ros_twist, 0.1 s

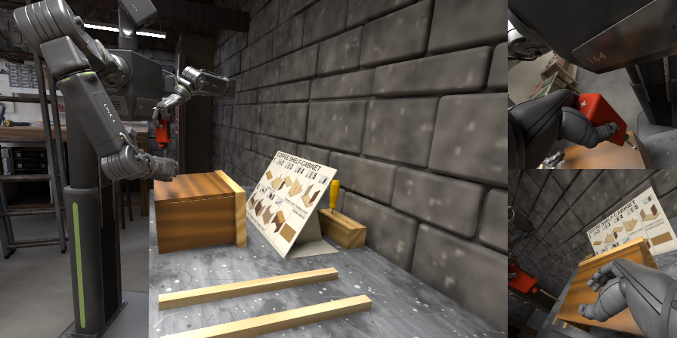R 283 -279 248, -47 85 -22, 88 45 -13, 30, tips 12 18 104, 18 61 105, 3 61 106, -10 62 102, -23 63 92. L 220 -78 353, -6 5 -100, 73 68 -1, 28, tips 38 -20 101, 15 -65 105, 4 -56 103, -9 -36 47, -18 -35 42. Base. Camera 605 -1073 406, -6 98 -19, 100 7 5

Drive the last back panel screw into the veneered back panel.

right_twist: {linear: {x: 0.000, y: 0.000, z: 0.000}, angular: {x: 0.00, y: 0.00, z: 0.00}}
right_gripper: {position: 0.030}
right_thumb: {thumb_x: 0.000, thumb_y: 0.000, thumb_z: 0.000}
right_index: {index_x: 0.000, index_y: 0.000, index_z: 0.000}
right_middle: {middle_x: 0.000, middle_y: 0.000, middle_z: 0.000}
right_ring: {ring_x: 0.000, ring_y: 0.000, ring_z: 0.000}
right_little: {little_x: 0.000, little_y: 0.000, little_z: 0.000}
left_twist: {linear: {x: 0.000, y: 0.000, z: 0.000}, angular: {x: 0.00, y: 0.00, z: 0.00}}
left_gripper: {position: 0.014}
left_thumb: {thumb_x: 0.000, thumb_y: 0.000, thumb_z: 0.000}
left_index: {index_x: 0.000, index_y: 0.000, index_z: 0.000}
left_middle: {middle_x: 0.000, middle_y: 0.000, middle_z: 0.000}
left_ring: {ring_x: 0.000, ring_y: 0.000, ring_z: 0.000}
left_little: {little_x: 0.000, little_y: 0.000, little_z: 0.000}
cmd_vel: {linear: {x: 0.000, y: 0.000}, angular: {z: 0.00}}
